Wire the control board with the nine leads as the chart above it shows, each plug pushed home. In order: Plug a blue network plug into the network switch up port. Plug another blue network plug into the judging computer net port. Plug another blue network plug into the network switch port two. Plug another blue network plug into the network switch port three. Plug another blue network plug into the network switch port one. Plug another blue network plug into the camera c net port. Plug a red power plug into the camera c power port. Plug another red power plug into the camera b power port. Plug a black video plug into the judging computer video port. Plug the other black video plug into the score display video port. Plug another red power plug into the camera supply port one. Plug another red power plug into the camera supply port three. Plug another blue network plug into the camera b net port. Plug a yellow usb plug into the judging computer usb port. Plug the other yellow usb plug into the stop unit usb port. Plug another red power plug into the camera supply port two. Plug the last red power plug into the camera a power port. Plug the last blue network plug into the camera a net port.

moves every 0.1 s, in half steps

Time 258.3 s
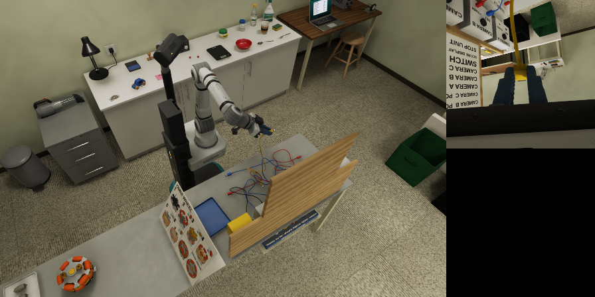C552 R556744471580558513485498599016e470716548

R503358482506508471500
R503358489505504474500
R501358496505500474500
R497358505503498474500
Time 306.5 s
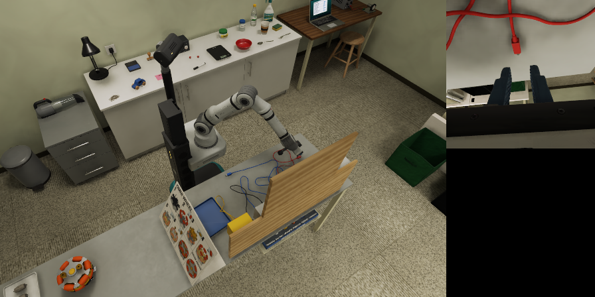C552 R623854523551582525455500589025e530741530

R502502499
R506518500500498500500
R512538499500496500500
R515552500502494499500
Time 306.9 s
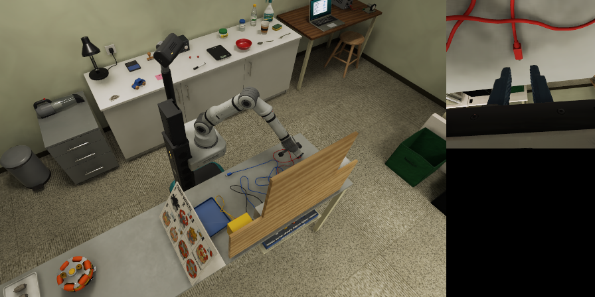C552 R625859522551582527454500589025e533743529

R515554500
R509544502
R504532501
R502518501
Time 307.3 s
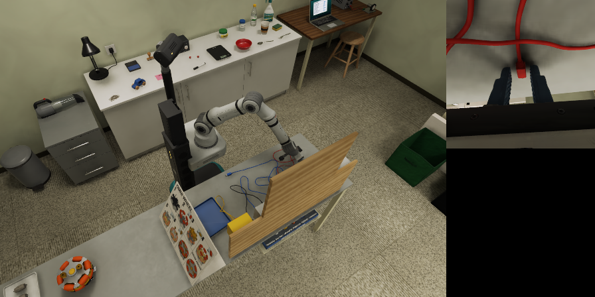C552 R626867523550582528452499588024e538749527

R500510500
hold
hold
R500506500500500500475
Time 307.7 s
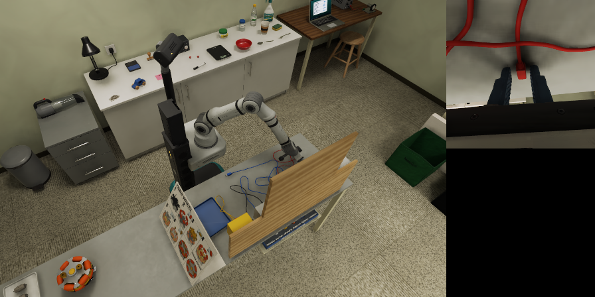C552 R626867523551581528452500588024e539750527

hold
hold
hold
hold
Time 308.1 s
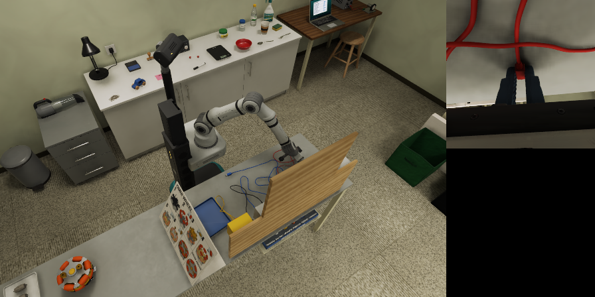C552 R626867522552581527453501588011e539750527

R499506504
hold
hold
R505474503500500500500
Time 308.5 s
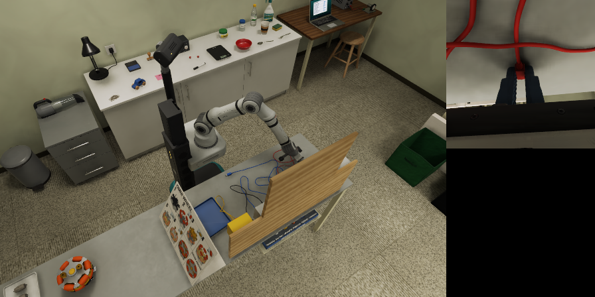C552 R626867522551581527453500588011e539750527

R513438500499504496500
R540400493495514483500
R561388482493526471500
R569392471492536465500
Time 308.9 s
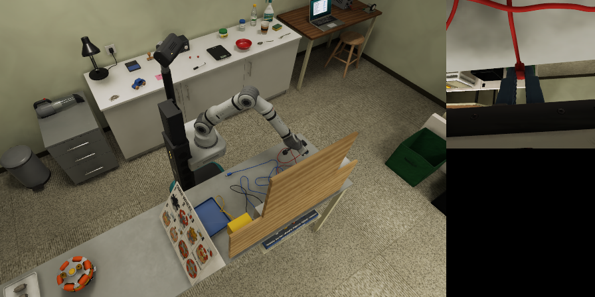C552 R635848520565574518464509593011e533743530

R558404464490540467500
R541424463488536474500
R523442464491534484500
R498450471498542499500
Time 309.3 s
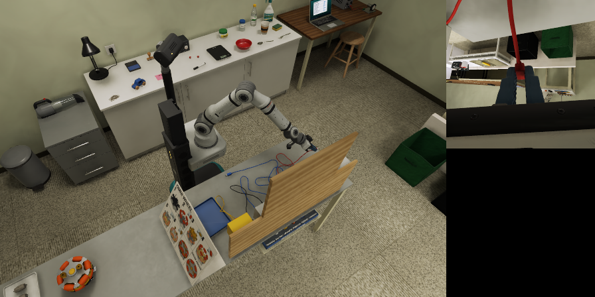C552 R642833513577564495491518598011e528738535

R473450479505550509500
R455458497511550517500
R447472511517544522500
R457488523524534524500
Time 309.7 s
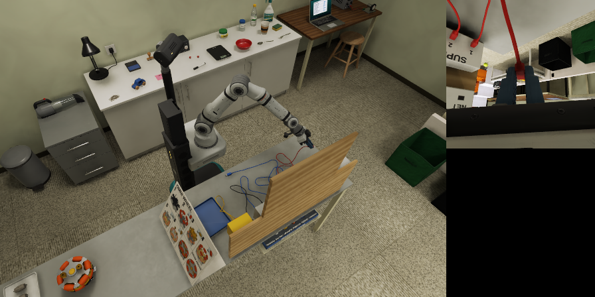C552 R634826513564574478522511597011e521732541

R476494526527524521500
R506496484525532515500
R530490424520548513500
R539484378511560509500
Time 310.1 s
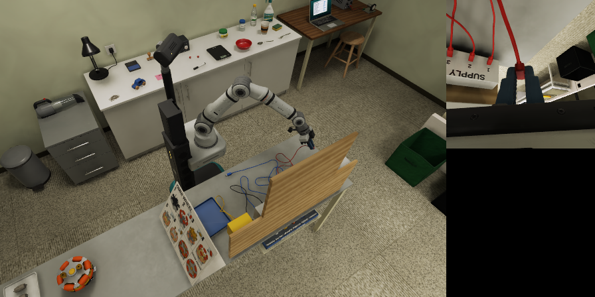C552 R636824506549584475547499588011e524734540

R535480365501562504500
R524476368496560499500
R516474377493556496500
R507478398493546496500
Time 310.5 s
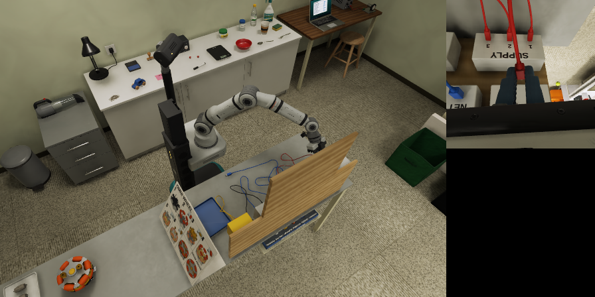C552 R640820480535583457578500563011e534743532

R501482427493534496500
R500488458494520495500
R499494484
hold
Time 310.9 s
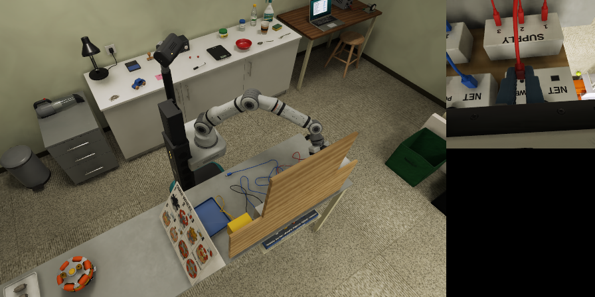C552 R640818473531581451585499552011e536747529

R500500500498500501500
hold
hold
R505504494
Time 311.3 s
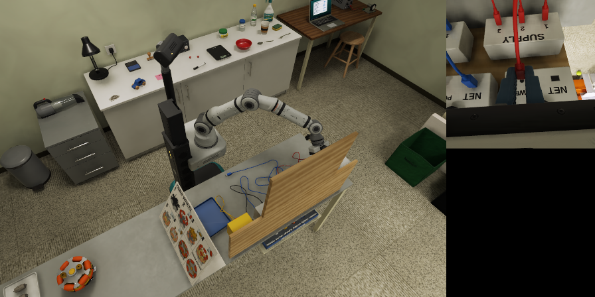C552 R640818472531581450585500552011e537747530

R507506488
R509508483
R508504485500500500500
R507502488
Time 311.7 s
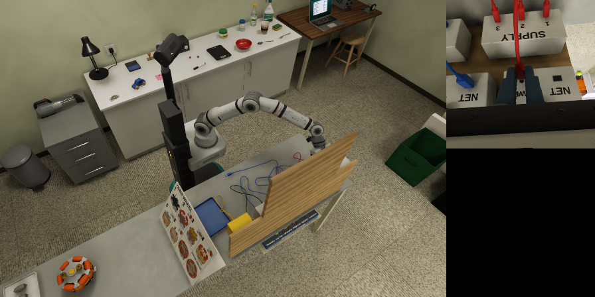C552 R642819470531581450585500552011e538749528

R507500488
R505500490
R505500490
R506498492
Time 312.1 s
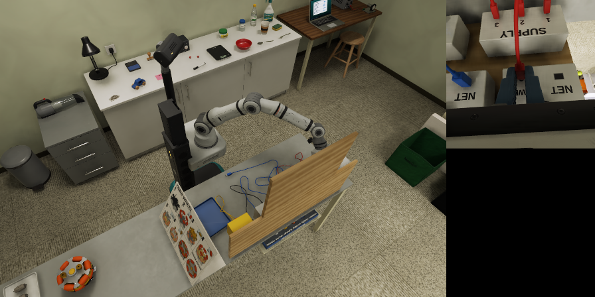C552 R643819467530581450585500552011e540751527

R506498492
R505500490
R505500490
R506500492
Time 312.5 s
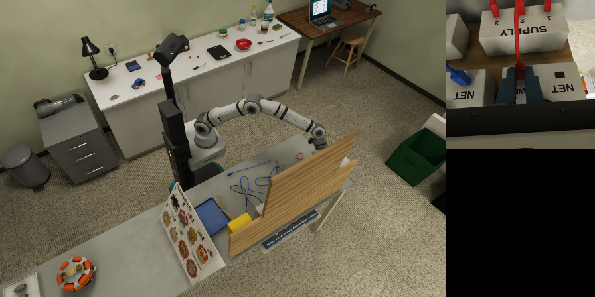C552 R644819467530582451585500552011e540752526

hold
hold
R506500492
R507500488
R509500487
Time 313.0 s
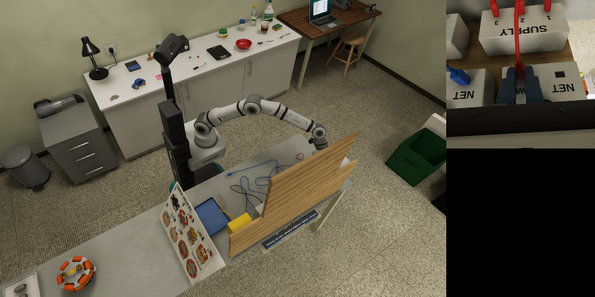C552 R644819466530582451585500552011e541753526

R510500485
R510500485
R509500487
hold
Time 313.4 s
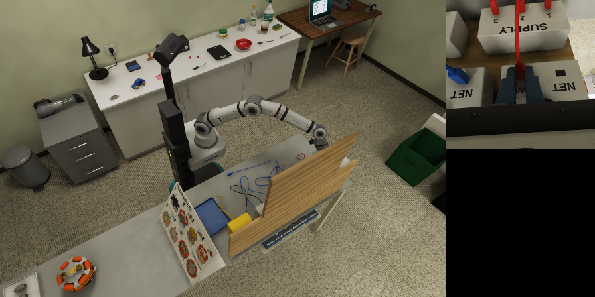C552 R644819465530582451585500552011e541754525

hold
R505500494
R501500498
R500500500
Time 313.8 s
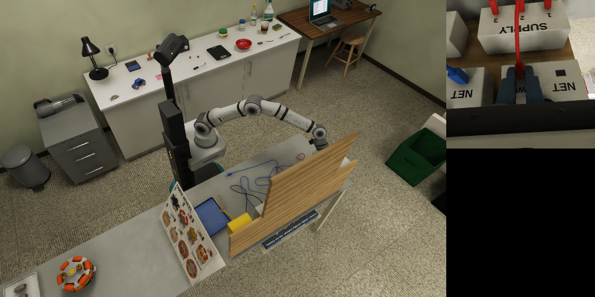C552 R644819465530581450585500552011e541753525

R499500502
hold
hold
hold
R500500500501500502514
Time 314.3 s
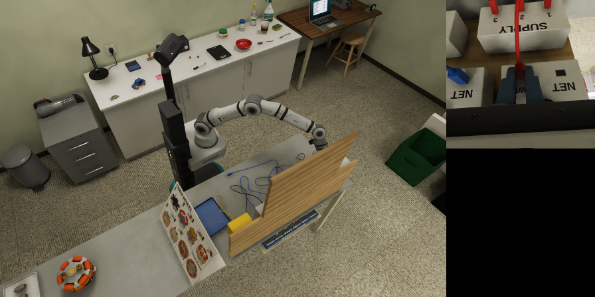C552 R644819465531581450585500552011e541753526

hold
hold
hold
R499496502
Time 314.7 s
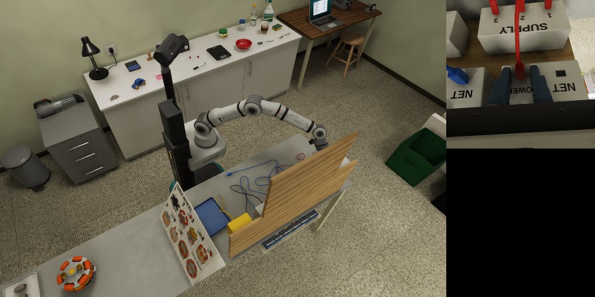C552 R644819465530581450585501552025e541753525

R489486520
R474472541500500500503
R453462568502502499500
R434466580502508499500
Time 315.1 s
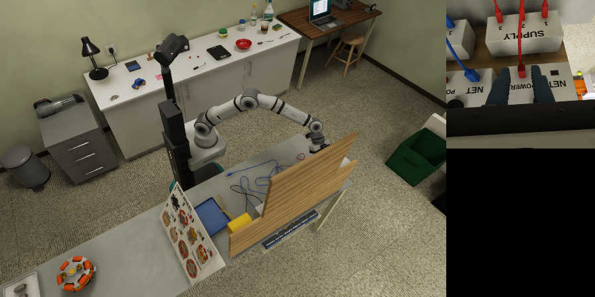C552 R638814475530581450586500552028e536746530

R411486578506518500500
R390506564511528501500
R376522547513536502500
R371528536511542503500
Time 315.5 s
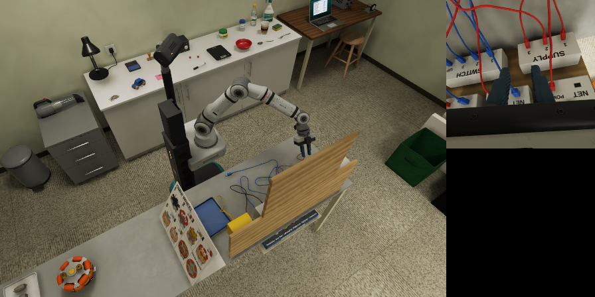C552 R615815487520585451594497533028e522733538

R368532526511546503500
R365532517511550503500
R364532511510552505500
R365534508508552506500
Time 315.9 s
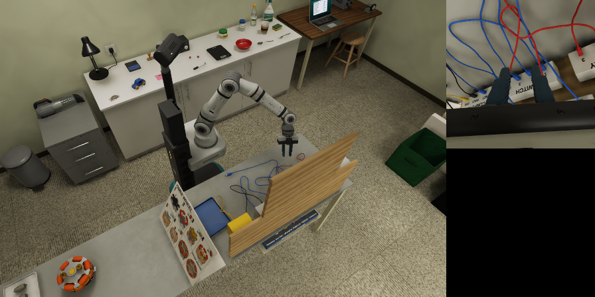C552 R589822491502588452600498500028e510726540

R367534508506552505500
R364532507505554503500
R365532508504554505500
R365532508502554506500
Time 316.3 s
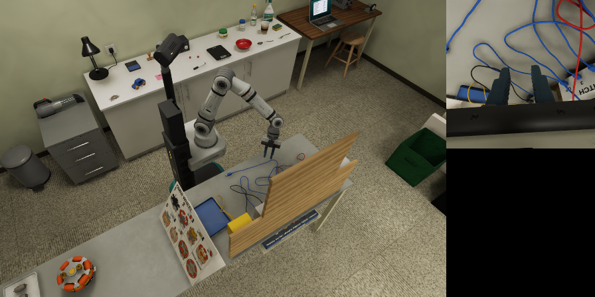C552 R565828492486589457595499469028e501722541

R365532508498552507500
R365530508498552507500
R366528506496554507500
R367530502494554508500
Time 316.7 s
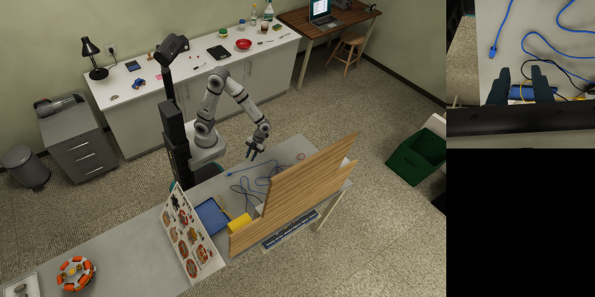C552 R535835494466587465574502433028e493720542

R369534488490556509500
R378540475489554512500
R406556469491544511500
R436570475494530508500
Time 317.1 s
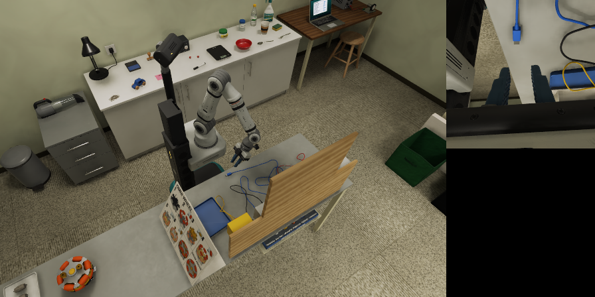C552 R512844489450583473548501412028e494721536

R464568485
R481554493498504501500
R494530500
R498510501
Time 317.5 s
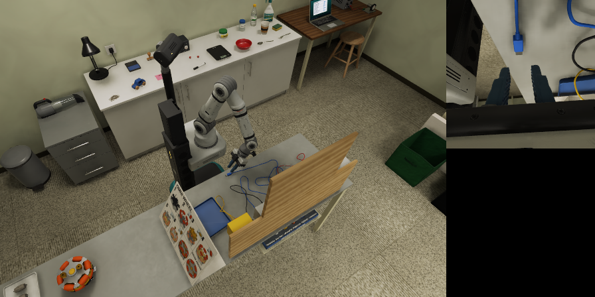C552 R509854488449582474545500411028e501725529

R500500500500500500500
hold
R500504500
R500532500500504500500
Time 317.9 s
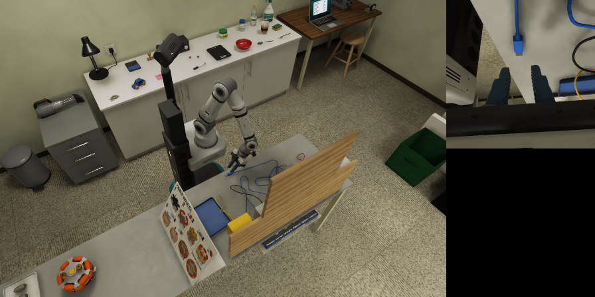C552 R509854488449582474545500410028e502725529

R496560501500508500500
R496568499500508500500
R494554500
R494532500
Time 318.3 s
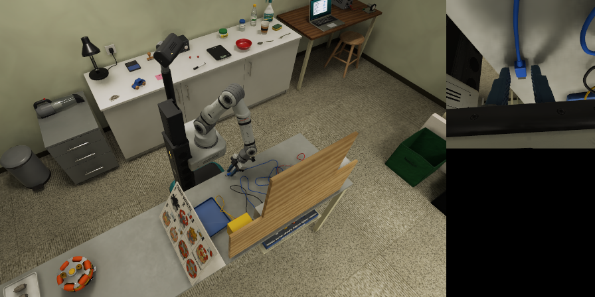C552 R508867488447582477541500409028e511731521

R498514499
hold
R500502500501500498472
hold
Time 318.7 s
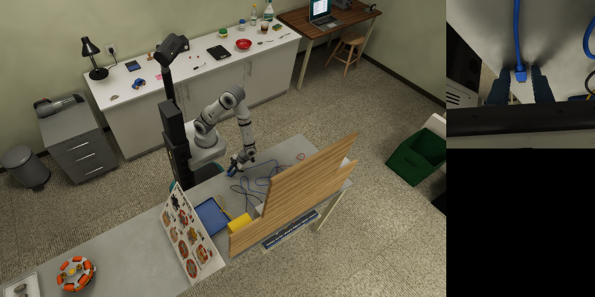C552 R508867488448582477541500409024e512732520

hold
R499502502501500502500
hold
hold
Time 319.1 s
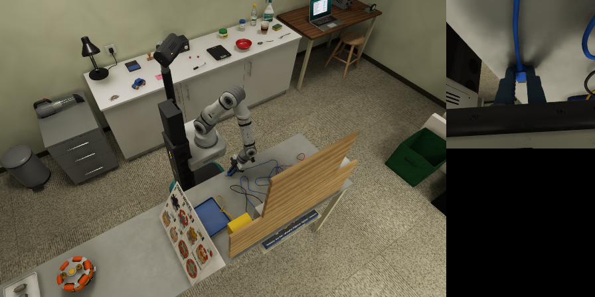C552 R508867488448582477541500409014e512732520

hold
hold
R502470499500498500500
R510436499500494500500
R532404503499480498500
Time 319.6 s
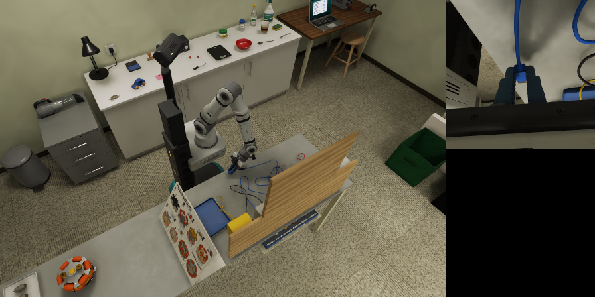C552 R509859488449582475544500410014e507729524

R554392507500466500500
R573388516500454500500
R578390523500448500500
R578392531500446500500
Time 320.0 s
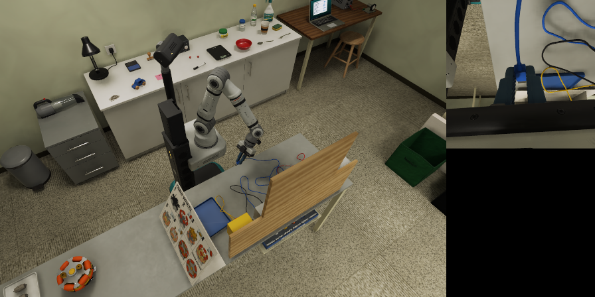C552 R524837491460582460570499429014e492720540

R578396538501446502500
R589406541502444501500
R604420540502444501500
R618436538502446499500
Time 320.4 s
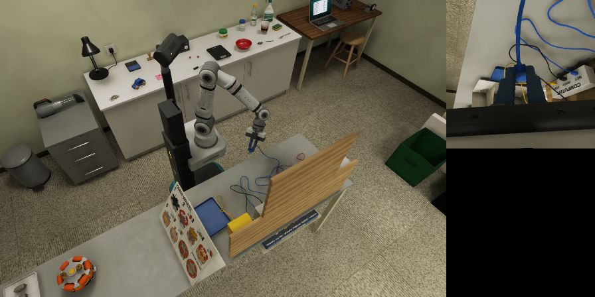C552 R542818500478583448592500461014e481717548

R624450540502448499500
R626456544502450499500
R625456551499450498500
R623454558499450498500
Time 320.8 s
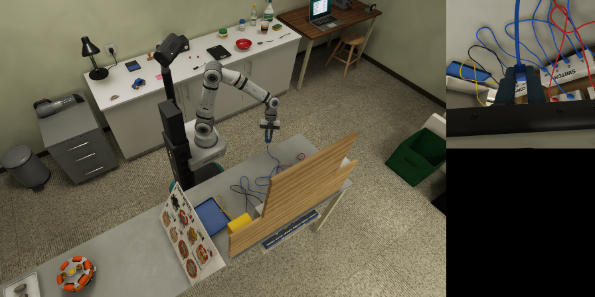C552 R567809509497583444600500495014e486718550

R621456558499452498500
R626464544500456500500
R633478526500460500500
R639496499502468499500
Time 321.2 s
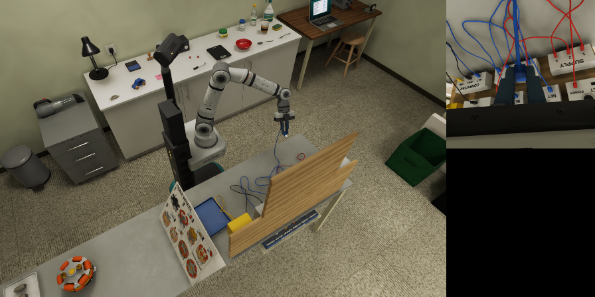C552 R593802518513583446597501524014e496720551

R637510476502474499500
R634518459501476498500
R630522451501476498500
R628528446499476498500
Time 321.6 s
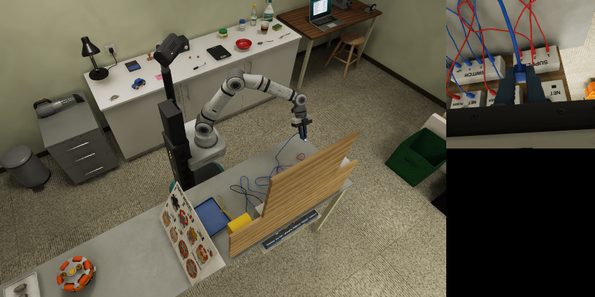C552 R620805510522584450592500540014e516728548

R624532440497476497500
R617536430497480497500
R605536417497484497500
R586538408
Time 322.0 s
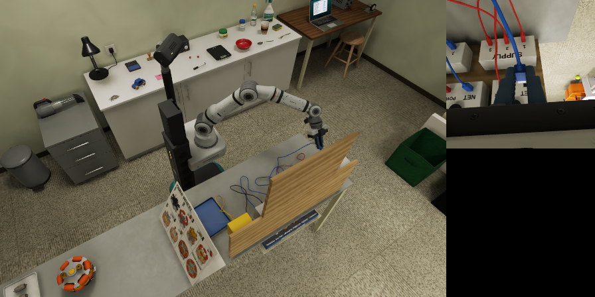C552 R642812495529583451586501552014e534742541

R565536410
R544528424499498498500
R529522443
R516512468
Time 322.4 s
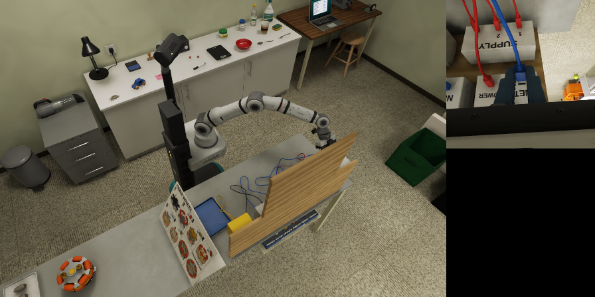C552 R651817482530582452585500553014e544754533

hold
hold
hold
R504506493498500499500
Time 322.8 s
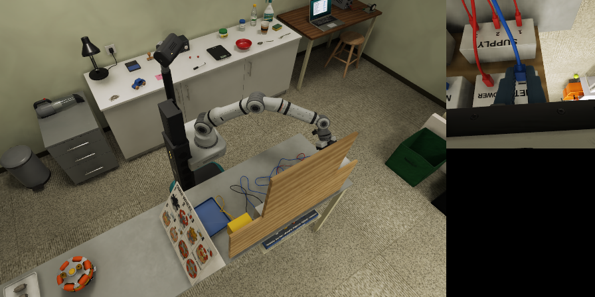C552 R651817481530582452585500553014e545755532

R509512487
R510512485498500499500
R508508485
R505504488
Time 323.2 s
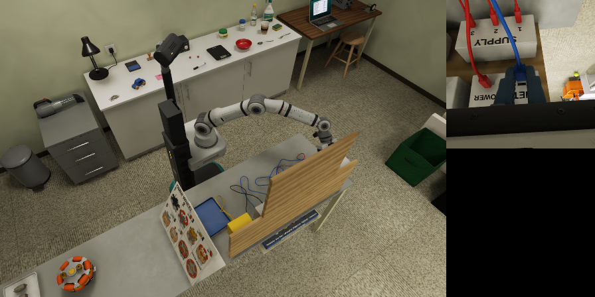C552 R653819478530581450585500553014e546757531

R505502488
R505500490
R505500490
R505500490
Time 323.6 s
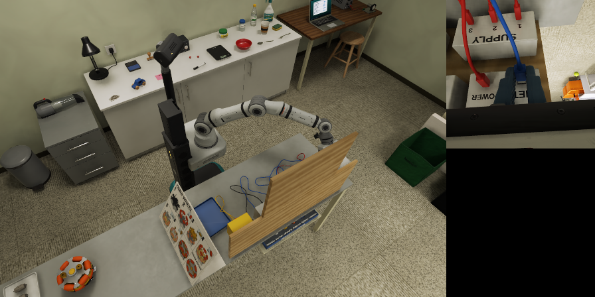C552 R654819476530581450585500553014e547759530

R507500490
R507500488
R507498488
R507500490
